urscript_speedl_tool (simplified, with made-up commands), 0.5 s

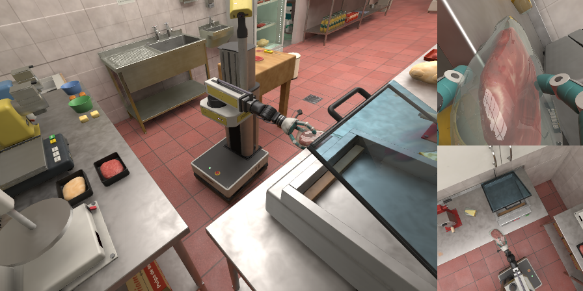R 372 688 790, 71 21 -67, -52 -49 -70, 84, tips 0 -52 153, 31 18 148, -53 31 151. Camera 704, -8 66 75, 99 11 0

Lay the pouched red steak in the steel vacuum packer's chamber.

speedl(in_tool([-0.001, -0.001, -0.001, 0.00, 0.00, 0.00]), a=5)
rq_move(200)
set_thumb([0.000, 0.038, -0.014])
set_index([-0.011, -0.007, -0.003])
set_middle([0.052, -0.028, -0.009])
